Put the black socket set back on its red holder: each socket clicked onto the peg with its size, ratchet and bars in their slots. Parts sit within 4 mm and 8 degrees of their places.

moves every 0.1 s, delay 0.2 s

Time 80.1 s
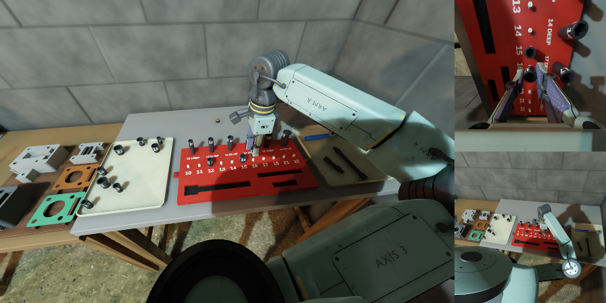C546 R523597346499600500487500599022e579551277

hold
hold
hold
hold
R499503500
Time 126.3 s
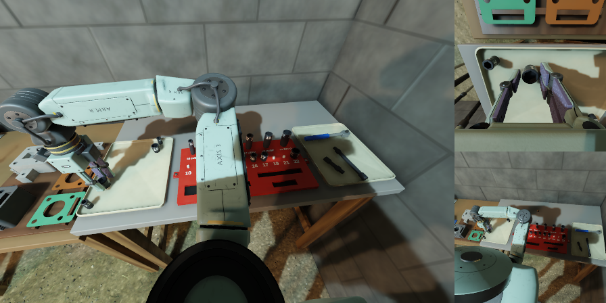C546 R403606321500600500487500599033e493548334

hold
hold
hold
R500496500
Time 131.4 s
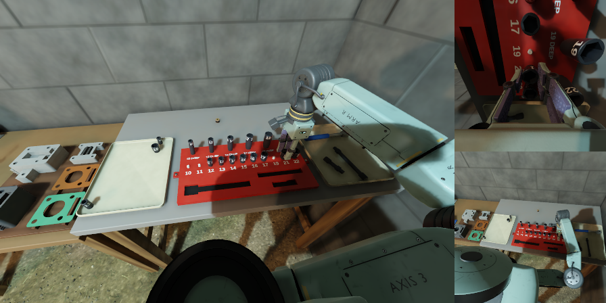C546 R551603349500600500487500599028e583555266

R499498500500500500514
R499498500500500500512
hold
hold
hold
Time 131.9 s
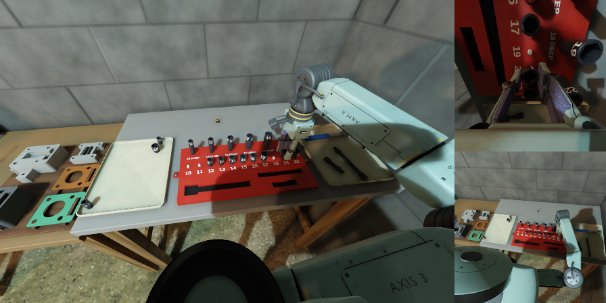C546 R551603350500600500487500599032e583554266

hold
R501496500
R500489500
R493480498
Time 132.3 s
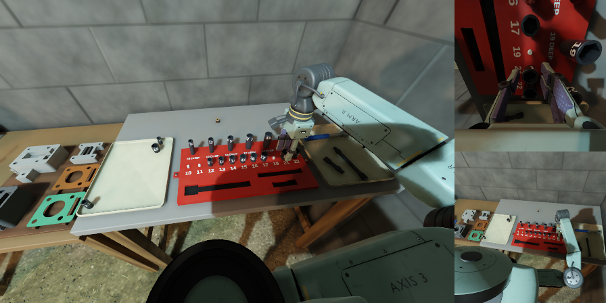C546 R551603349500600500487500599040e583554266

R481472495
R465474490
R449487485
R441498482
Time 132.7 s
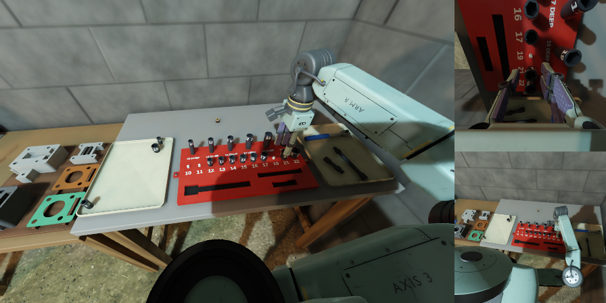C546 R546593348500600500487500599040e582550266

R438502481
R437502481e489484517
R438502481e488491525
R437502481e488500534
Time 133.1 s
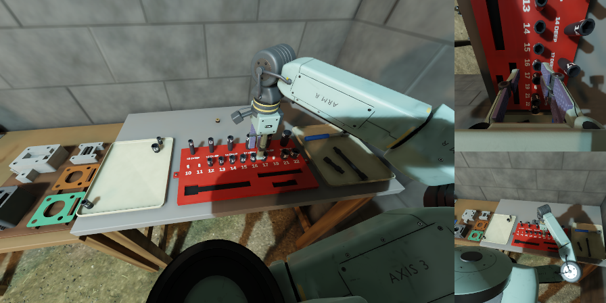C546 R518592339501600500487500599040e577543273

R436502481e485506542
R437502482e480504546
R438502482e474503548
R438502482e468502549
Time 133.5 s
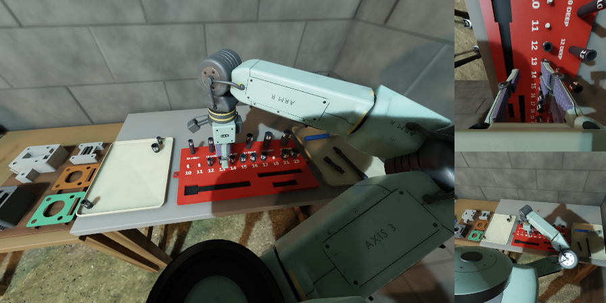C546 R491593331501600500487500599040e570542290

R439502482e462502549
R437502481e455500548
R436502481e448502547
R437502481e443503543
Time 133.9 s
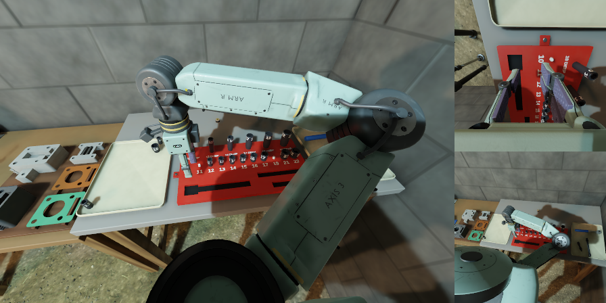C546 R468593324501600500487500599040e558542305

R439502482e441505538
R437501482e436507534
R438502482e436501524
R437502481e434498517
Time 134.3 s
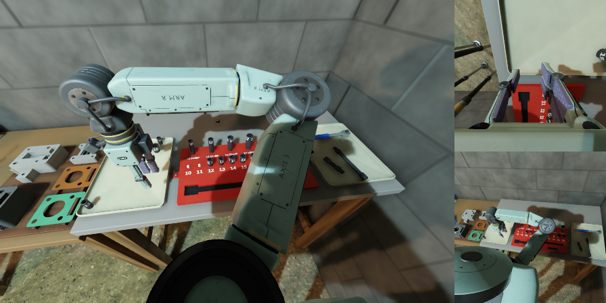C546 R438594315501600500487500599040e527543327

R439501482e434507514
R440502483e435508508
R446503485e444503501
R460505488
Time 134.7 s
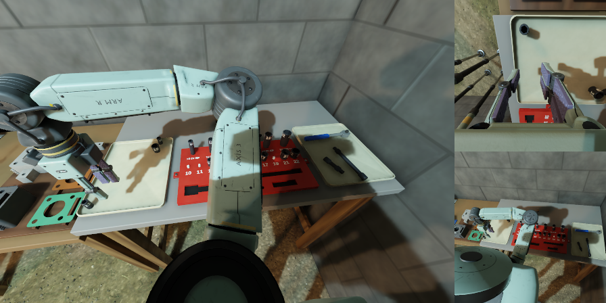C546 R412595307501600499487501599040e497545333

R477511493
R491512499
hold
hold
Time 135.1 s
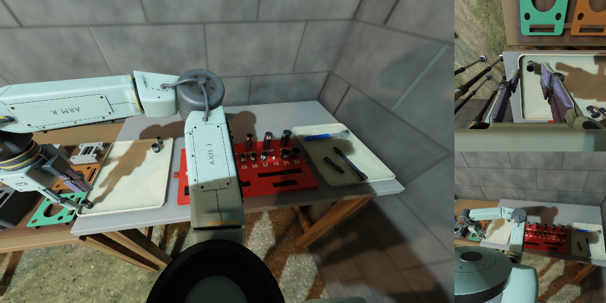C546 R400599304501600500487501599040e485546332

R501500501
hold
hold
hold
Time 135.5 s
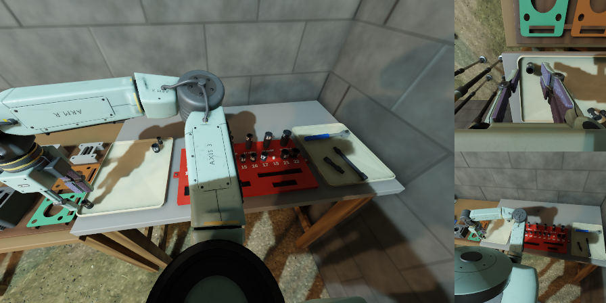C546 R400599304500600500487500599040e485546332

R500508500
R500515500
R500517500
R500515500
R500510500
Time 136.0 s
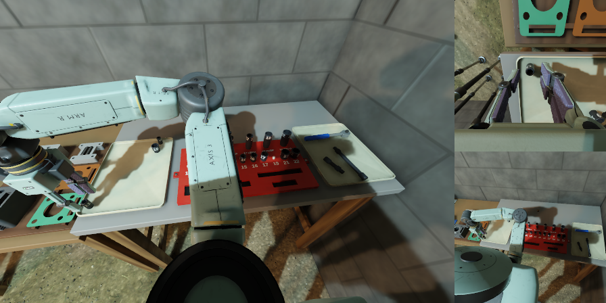C546 R400602304500600500487500599040e486547333

hold
R500500500
hold
hold
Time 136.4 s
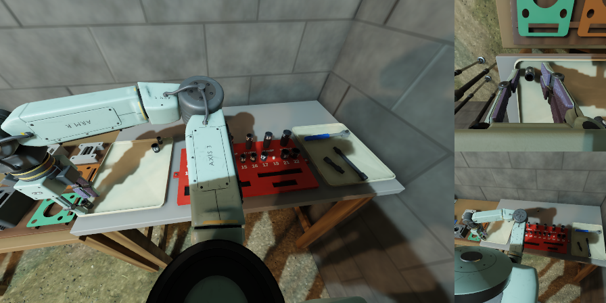C546 R400606304500600500487500599040e485549334

R500500500500500500460
hold
hold
hold
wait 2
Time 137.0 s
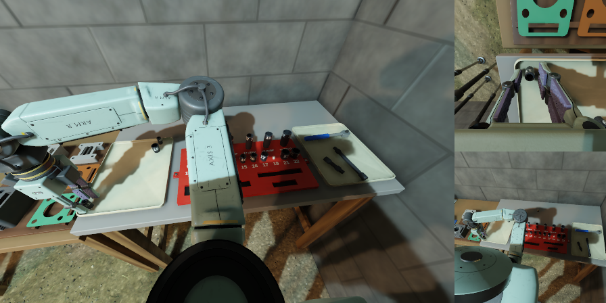C546 R400606304500600500487500599027e486549334

hold
hold
hold
hold
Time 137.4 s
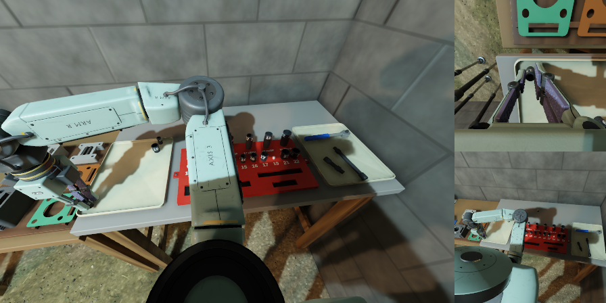C546 R400606304500600500487500599016e486549334

R500496500
R500490500
R507483503
R520477509
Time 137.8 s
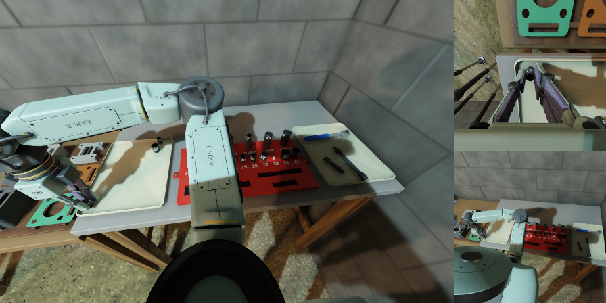C546 R400606304500600500487500599016e486549334

R535479516
R547488522500500500500
R553496525
R556499526
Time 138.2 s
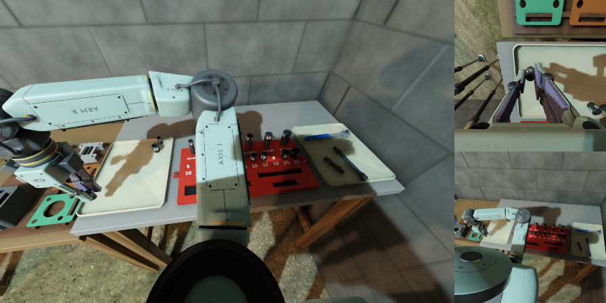C546 R411597309499600500487500599016e501546333

R557499526
R557498526
R555498526
R555498526e553508478
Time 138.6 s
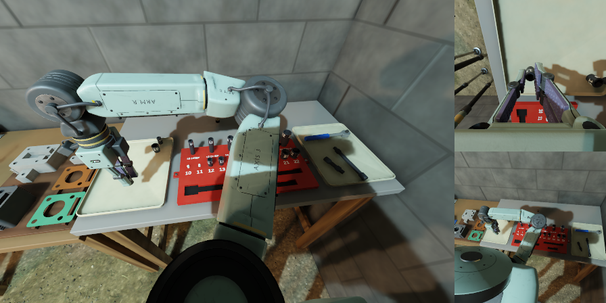C546 R432596319499600500487500599016e521549331

R556498526e552500471
R556498525e547502470
R554499525e542499468
R546503522e534497470
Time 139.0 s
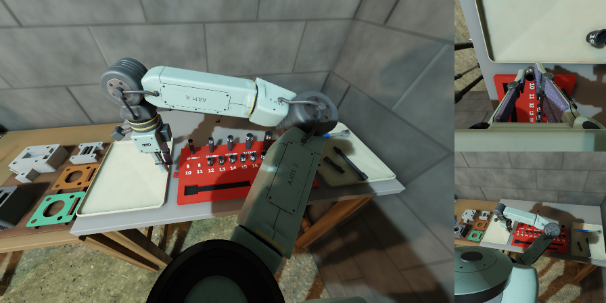C546 R455595329499600500487500599016e544552322

R533508516e523499478
R517512508
R505512503
hold
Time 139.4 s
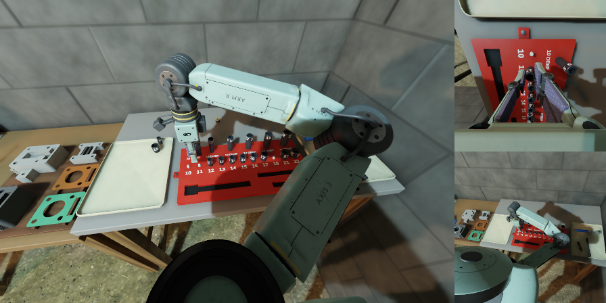C546 R476597339500600500487500599016e560553309

hold
hold
R500500500
hold
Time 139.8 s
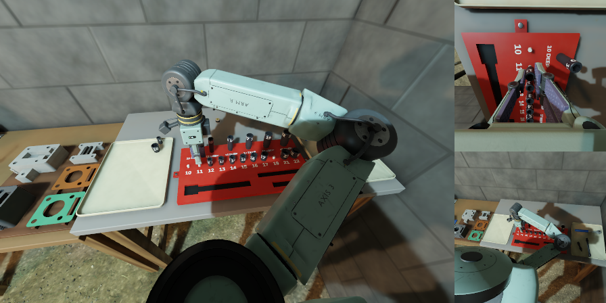C546 R476599339500600500487500599016e560554309

hold
R500504499
R499507499
R499508500
R499508500
R500509500
R500511500
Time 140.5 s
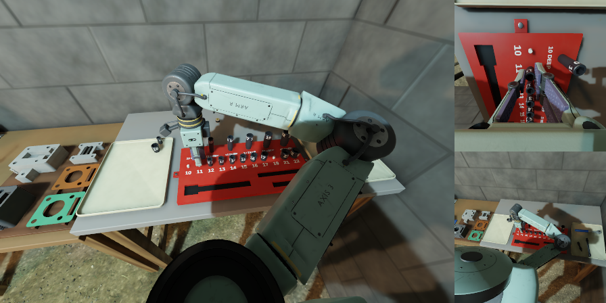C546 R476602339500600500487500599016e560555310

hold
hold
R500502500
R500499500
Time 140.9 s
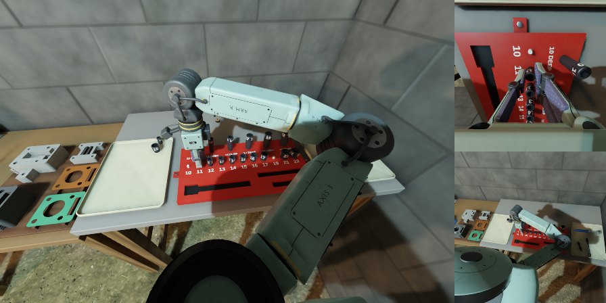C546 R476604339500600500487500599016e561556310

hold
hold
R499499500500500500514
hold
hold
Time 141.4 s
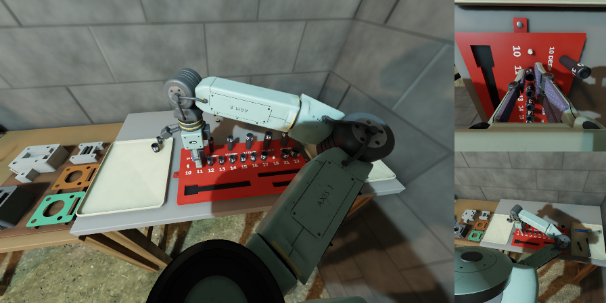C546 R476603339500600500487500599016e561555310

hold
hold
hold
R501496500
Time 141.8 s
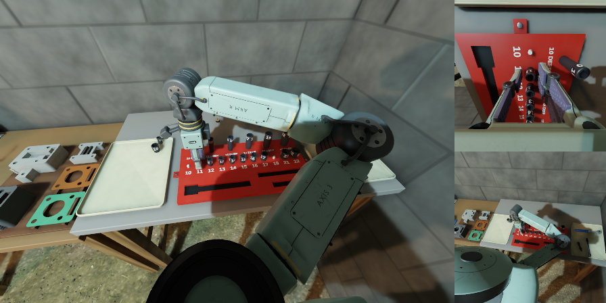C546 R476603339500600500487500599030e560555310

R501489500
R499476501
R495461503500499500500
R483461511500495500500
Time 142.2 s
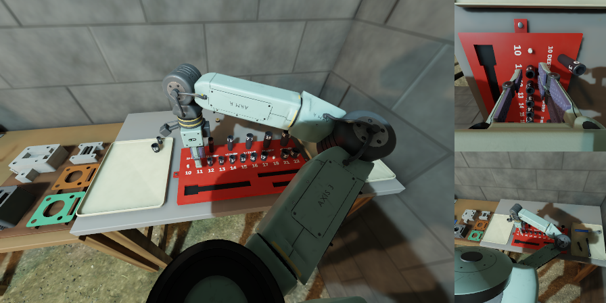C546 R476600339500600500487500599030e560554309

R466476524500488500500
R454494534500482500500
R449507537500478500500
R448513537500476500500
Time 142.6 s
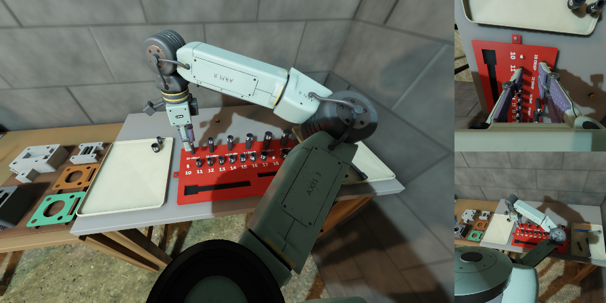C546 R464587348500600500472500596030e546548319

R447515537501476500500
R449515536501478500500
R454515533501482500500
R466516525501488501500
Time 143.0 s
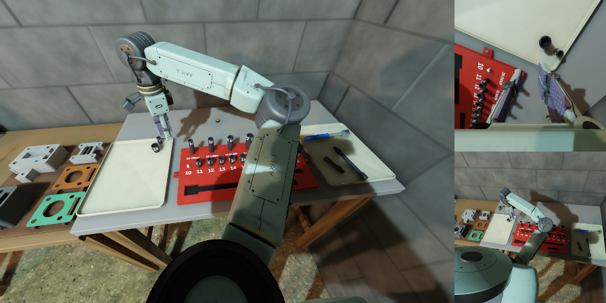C546 R445591362500600499444501583030e529551329

R482517513502494501500
R493514505502497501500
hold
R499502501
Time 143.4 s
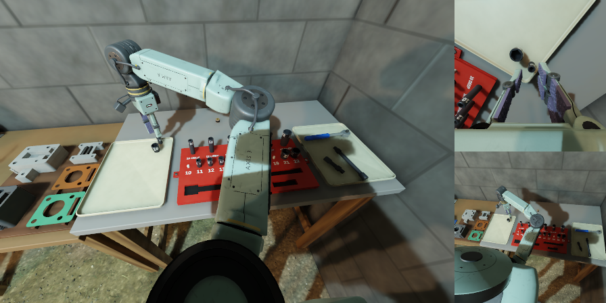C546 R433598370500600500432500574030e514555335

hold
hold
hold
R500507500
R501514501
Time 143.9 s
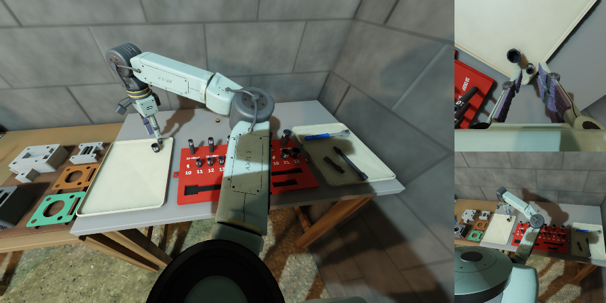C546 R432599371500600500432500573030e514556335

R501517501
R500517500
R500510500
hold
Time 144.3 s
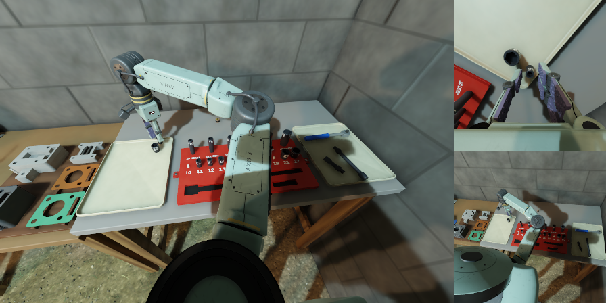C546 R432605371500600500432500573030e515559335

hold
R500500500
hold
hold
R500500500500500500470
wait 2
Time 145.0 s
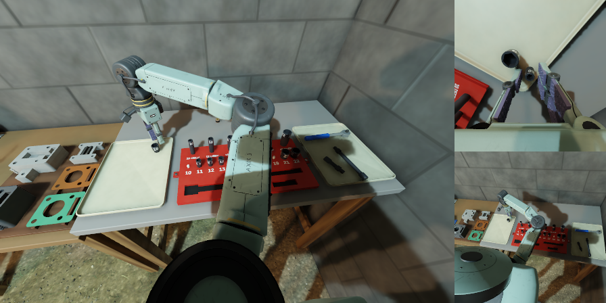C546 R433606371500600500432500573030e515559336

hold
hold
hold
hold
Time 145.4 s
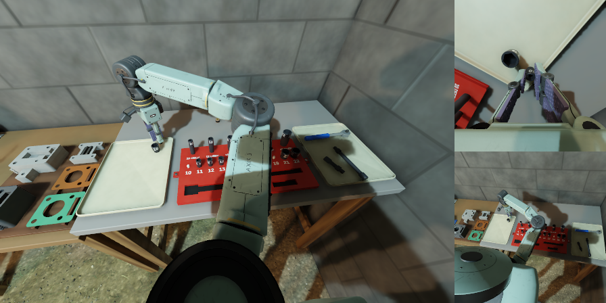C546 R433606371500600500432500573015e515559336

hold
R500496500
R500489500
R507481494500502500500
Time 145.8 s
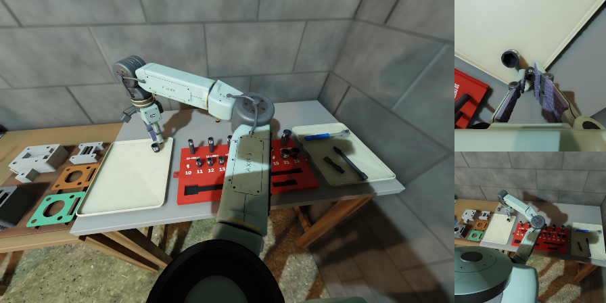C546 R433606371500600500432500573015e515559335

R518476483500507499500
R530479471500514500500
R539487462499520500500
R545494457499525500500
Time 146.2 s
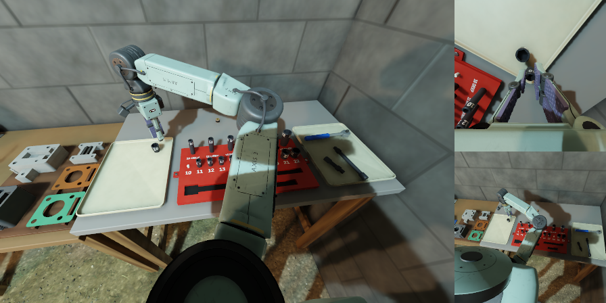C546 R438598366500600501438499578015e518555334

R547496455499528500500
R545497457498526500500
R540500461498520499500
R529506471498514499500
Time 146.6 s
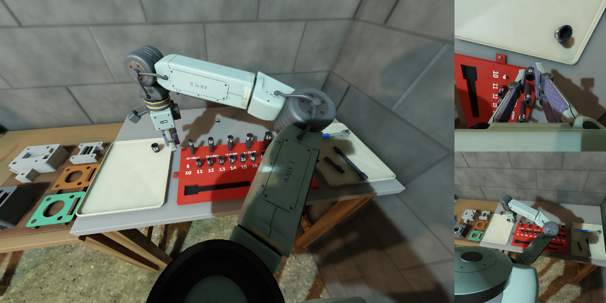C546 R459595346499600501474498596015e545550321

R515512485
R505513495499502500500
R501507499
hold
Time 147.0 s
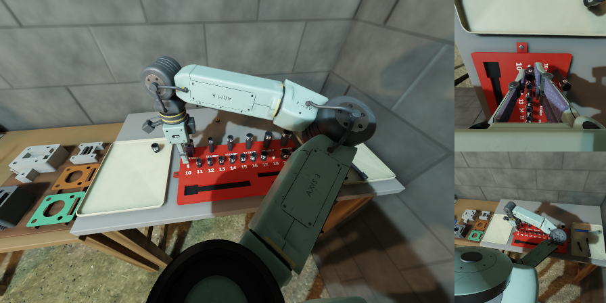C546 R467598338500600500486500599015e553550315

R500500500
hold
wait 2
R500503500
R500506499
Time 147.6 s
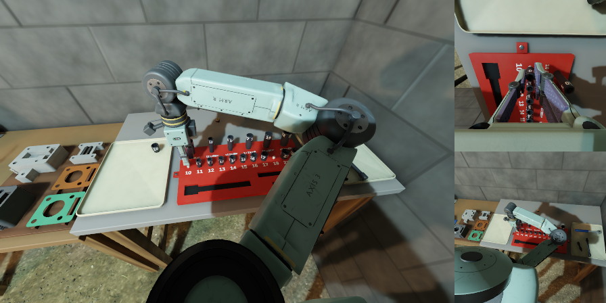C546 R467599338500600500486500599015e553551315

R500508499
R500509500
R500510500
R500510500
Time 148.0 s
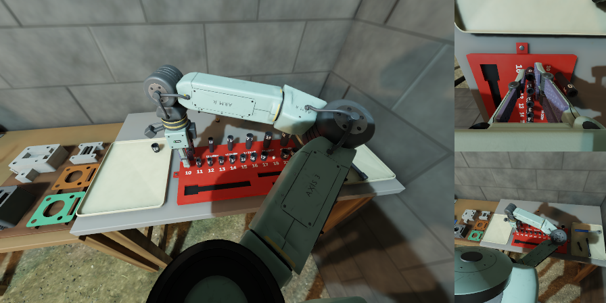C546 R467602338500600500486500599015e554553315

R500508500
R500505500
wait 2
R500502500
R500499500
R500498500
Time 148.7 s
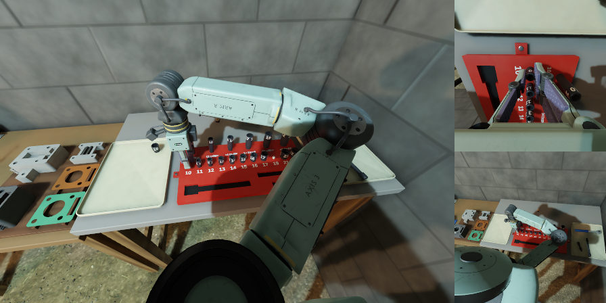C546 R467603338500600501486499599015e554553315

hold
hold
R500498500500500500526
hold
hold
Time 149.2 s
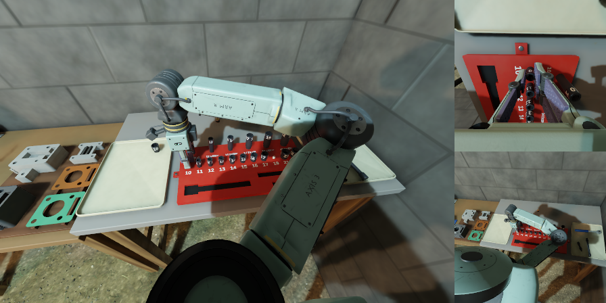C546 R467603338500600500486500599015e554553315

hold
hold
hold
hold
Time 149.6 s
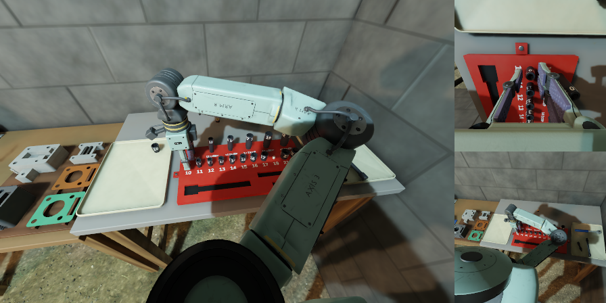C546 R467603338500600500486500599033e554553315

hold
R500497500
R500490500
R496480502
R488470507
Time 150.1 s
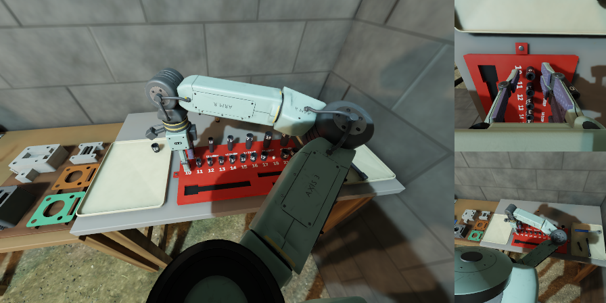C546 R467602338500600500486500599041e554552315

R476473515
R461487525
R452501531
R449507533
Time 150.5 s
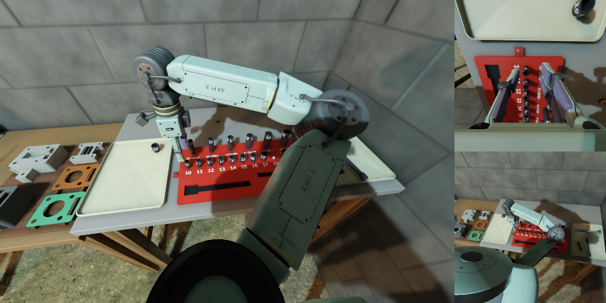C546 R459591343500600500486500599041e543547321

R451509531
R456510528
R467511521
R483514512
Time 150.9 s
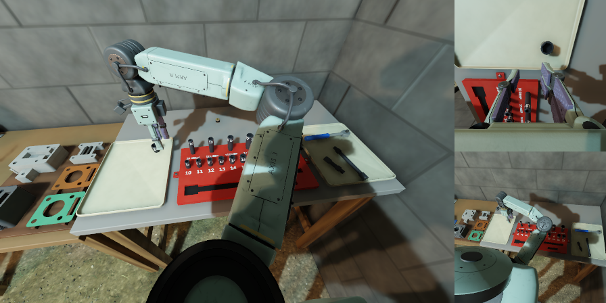C546 R439594356500600499486501599041e522547330

R494512505
R500506501
R500502500
hold
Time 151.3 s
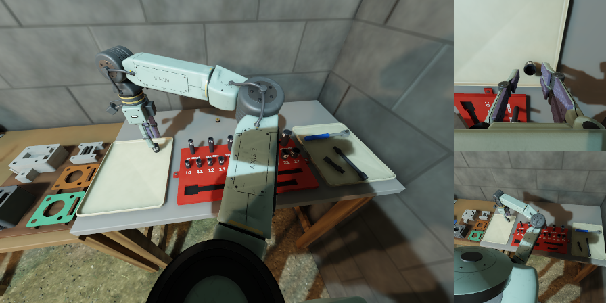C546 R432598360500600500486500599041e517549332

hold
hold
R500507499
R501514499
R501517500
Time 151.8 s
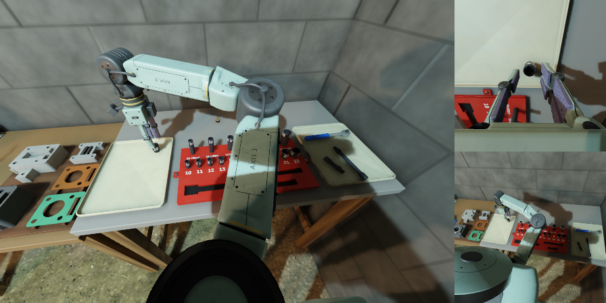C546 R432599360500600500486500599041e518550332

R500516500
R500511500
hold
R500500500
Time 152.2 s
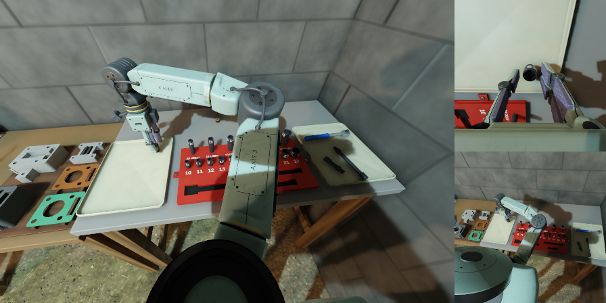C546 R432605360500600500486500599041e518552333

hold
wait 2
R500500500500500500460
hold
hold
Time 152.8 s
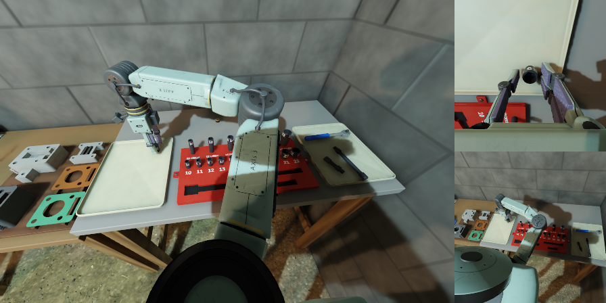C546 R432606360500600500486500599041e518553333

hold
hold
hold
hold
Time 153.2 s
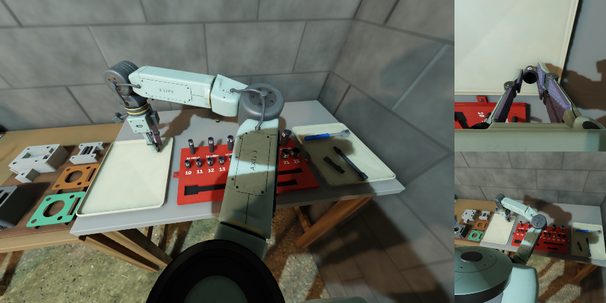C546 R432606360500600500486500599026e518553333

hold
R500496500
R500489500
R501476499
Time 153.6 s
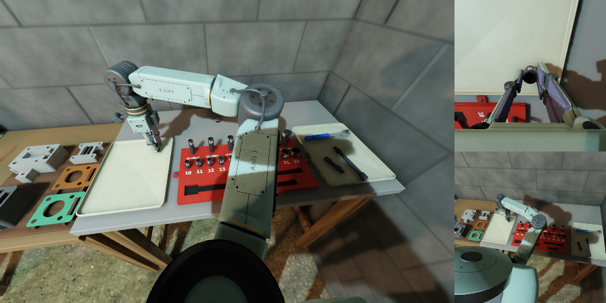C546 R432606360500600500486500599025e518552333

R503462499
R514457499
R532461497
R549475495
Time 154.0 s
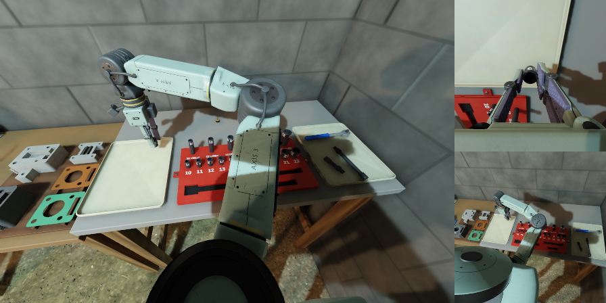C546 R433594360499600500486499599025e519546330

R559488494
R562497493
R564500493
R563500493e548512473
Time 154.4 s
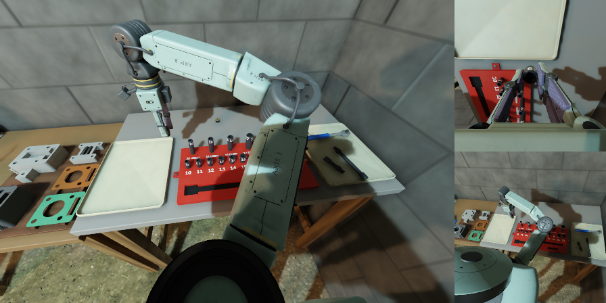C546 R454585358499600501486499599025e539544322

R562500493
R563500493e541501462
R563500494e538496457
R563500493e534501458
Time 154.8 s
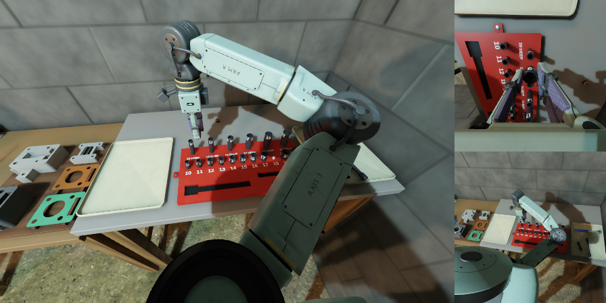C546 R481585354499600501486499599025e559548308

R562500493e530501458
R563500494e525495455
R563499493e522499457
R562501493e519505461
